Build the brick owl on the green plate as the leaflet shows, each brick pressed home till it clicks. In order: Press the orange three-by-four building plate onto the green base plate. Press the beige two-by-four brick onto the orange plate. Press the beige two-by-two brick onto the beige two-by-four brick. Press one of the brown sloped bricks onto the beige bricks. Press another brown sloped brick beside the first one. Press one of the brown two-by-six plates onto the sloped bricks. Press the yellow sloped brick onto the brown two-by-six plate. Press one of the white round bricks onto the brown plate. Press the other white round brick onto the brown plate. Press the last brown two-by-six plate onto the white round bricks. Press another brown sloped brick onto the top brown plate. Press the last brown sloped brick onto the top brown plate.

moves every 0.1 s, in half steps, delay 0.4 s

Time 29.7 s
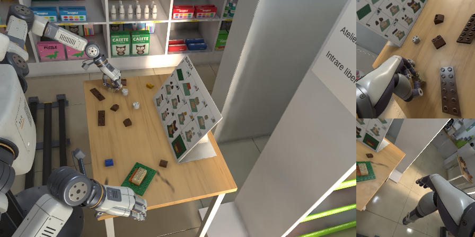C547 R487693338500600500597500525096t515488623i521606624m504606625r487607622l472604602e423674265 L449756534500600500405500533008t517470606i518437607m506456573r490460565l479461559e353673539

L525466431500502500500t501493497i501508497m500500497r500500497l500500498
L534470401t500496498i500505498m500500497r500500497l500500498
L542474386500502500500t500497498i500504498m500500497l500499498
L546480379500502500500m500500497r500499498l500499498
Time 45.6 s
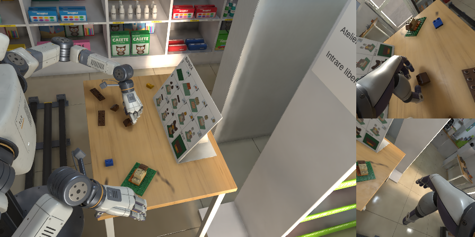C547 R487693338500600500597500525096t515488623i521606624m504606625r487607622l472604602e423674265 L477754479500600500450500587027t516482607i516425608m506456574r490460566l479461559e394704533

hold
hold
Lt501495500i501505500
hold
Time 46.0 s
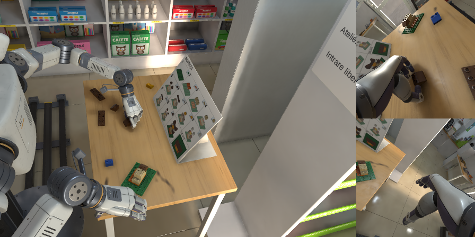C547 R487693338500600500597500525096t515488623i521606624m504606625r487607622l472604602e423674265 L477759478500600500450500587027t516482607i516425608m506456574r490460566l479461559e394705533

Li500505500
Li500505500
Li500505500
Lt499504500i500505500
Lt500499499i501502499
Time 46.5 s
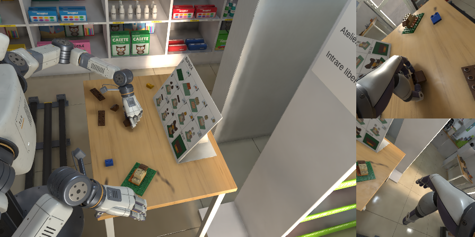C547 R487693338500600500597500525096t515488623i521606624m504606625r487607622l472604602e423674265 L477759478500600500450500587019t517477607i517430608m506456574r490460566l479461559e393705533

Lt500493497i501505497m500500498r500499498l500499498
Lt501486496i501509496m500500497r500500497l501500497
Lt501487496i501510495m500500497l501500497
L501494497t501487496i502513495m500500497r500500497l501499497
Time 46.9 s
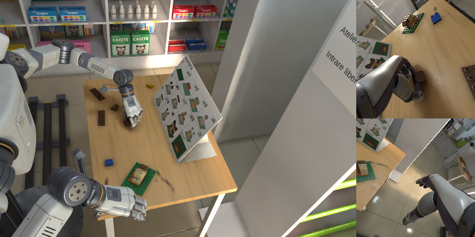C547 R487693338500600500597500525096t515488623i521606624m504606625r487607622l472604602e423674265 L477759478500600500450500587019t517478606i518434607m506456574r490460566l479461559e393705533

L501480493m500500497r500500497l501500498
L504462478500496500500t501487495m500500497l500500498
L509446452500490500500m500500497r500500497l500500498
L515434425500484500500e539488493
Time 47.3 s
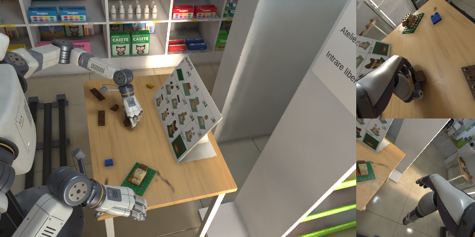C547 R487693338500600500597500525096t515488623i521606624m504606625r487607622l472604602e423674265 L477758478500600500450500587016t517475606i517433608m506456570r490460562l479460556e394705533

L518426405500478500500i503514493m500500497r500499497l500499498
L520424395500476500500
L521424388500474500500m500500497l500499498
L522430390500474500500r499499499
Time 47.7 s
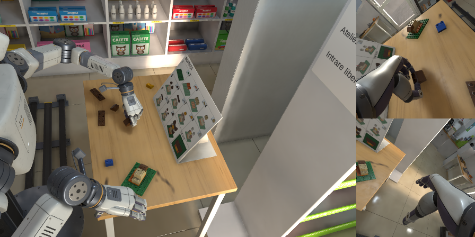C547 R487693338500600500597500525096t515488623i521606624m504606625r487607622l472604602e423674265 L480746467500600500443500582016t517475607i517433608m506456567r491460559l479460553e398703532

L523432384499474498500
L522438382500474500500m500499498r499499499l500499499
L522444382498472501500
L523450380498472501500
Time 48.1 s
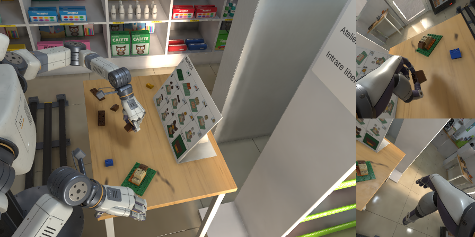C547 R487693338500600500597500525096t515488623i521606624m504606625r487607622l472604602e423674265 L484732447500600500430500572016t517475607i518433608m506456564r490459557l479459551e415702525

L524460373500472500500r500498499e595472392
L522490378500472500500
L520530391499474498500
L515570420499482498500
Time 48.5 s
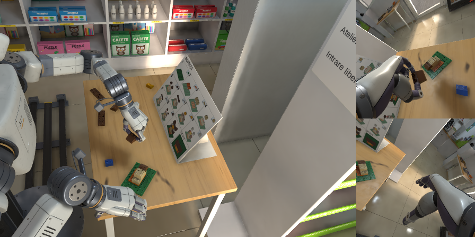C547 R487693338500600500597500525096t515488623i521606624m504606625r487607622l472604602e423674265 L489719418500600500416500555016t517475607i518433608m506455562r490458556l478458551e437700507

L508598460500490500500
L503604489
L500592500e480542506
L499570503
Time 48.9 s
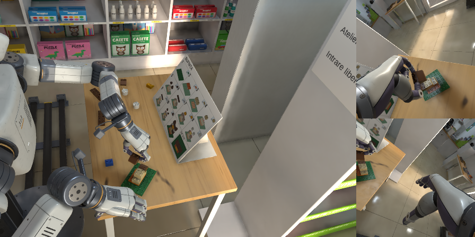C547 R487693338500600500597500525096t515488623i521606624m504606625r487607622l472604602e423674265 L493725399500600500409500542016t517475607i518433608m506455562r490457555l478458550e449700487

L499550503
L500530500
L500514500
hold
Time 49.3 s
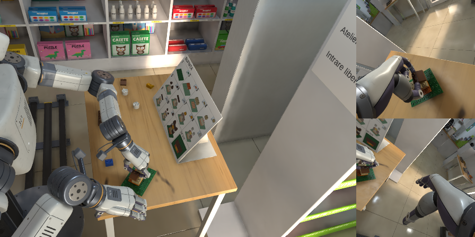C547 R487693338500600500597500525096t515488623i521606624m504606625r487607622l472604602e423674265 L493745398500600500408500540016t517475607i518433608m506455562r490457555l478458550e445709486

hold
hold
L501500502499498498500
L501502506
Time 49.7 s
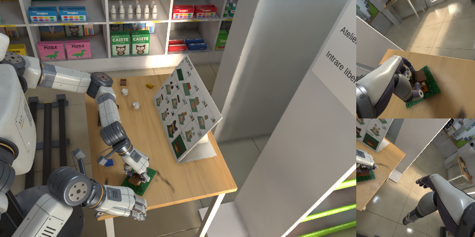C547 R487693338500600500597500525096t515488623i521606624m504606625r487607622l472604602e423674265 L493748398500600500408500540016t517475607i518433608m506455562r490457555l478458550e444711486

L502502508501496497500
L502502508501496497500
L500504504
L501508502
L500508500
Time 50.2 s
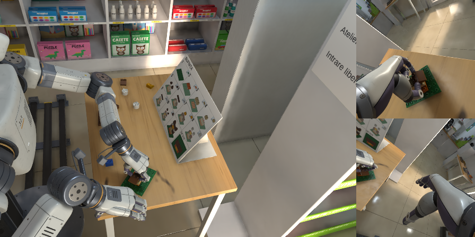C547 R487693338500600500597500525096t515488623i521606624m504606625r487607622l472604602e423674265 L493748399502600500408501538016t517475607i518433608m506455562r490457555l478458550e444712487

L500506500
L500504500
hold
Lt502487495
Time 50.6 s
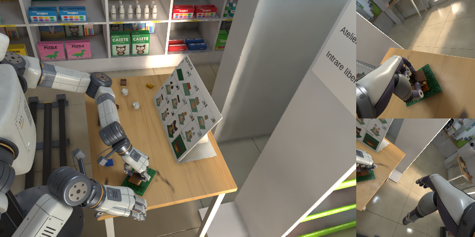C547 R487693338500600500597500525096t515488623i521606624m504606625r487607622l472604602e423674265 L493749399502600500407502538016t517475607i518433608m506455562r490457555l478458550e443713487

L500502500
hold
hold
L500506500
